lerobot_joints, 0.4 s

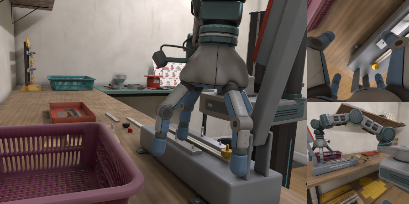R joints 9 -60 55 51 9 71 -125, 577 373 100, 7 0 -100, -97 22 -7, 146, tips 0 -82 158, 83 0 158, 0 83 158, -83 0 158. Torso joints 533. Camera 871 664 230, -54 -83 -15, -84 54 3
{"j1.pos": 8.5, "j2.pos": -59.7, "j3.pos": 54.9, "j4.pos": 51.1, "j5.pos": 9.4, "j6.pos": 71.3, "j7.pos": -125.0, "grip.pos": 91, "thumb_x.pos": 0.0, "thumb_y.pos": -81.8, "thumb_z.pos": 157.9, "index_x.pos": 83.2, "index_y.pos": 0.0, "index_z.pos": 158.1, "middle_x.pos": 0.0, "middle_y.pos": 83.2, "middle_z.pos": 158.1, "ring_x.pos": -82.7, "ring_y.pos": 0.0, "ring_z.pos": 158.0, "t1.pos": 532.9}

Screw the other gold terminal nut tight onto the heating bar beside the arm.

{"j1.pos": 15.1, "j2.pos": -64.2, "j3.pos": 52.7, "j4.pos": 52.5, "j5.pos": -4.1, "j6.pos": 72.2, "j7.pos": -103.8, "grip.pos": 71, "thumb_x.pos": 0.0, "thumb_y.pos": -63.7, "thumb_z.pos": 157.6, "index_x.pos": 66.1, "index_y.pos": 0.0, "index_z.pos": 157.9, "middle_x.pos": 0.0, "middle_y.pos": 66.0, "middle_z.pos": 157.9, "ring_x.pos": -65.1, "ring_y.pos": 0.0, "ring_z.pos": 157.8, "t1.pos": 533.0}
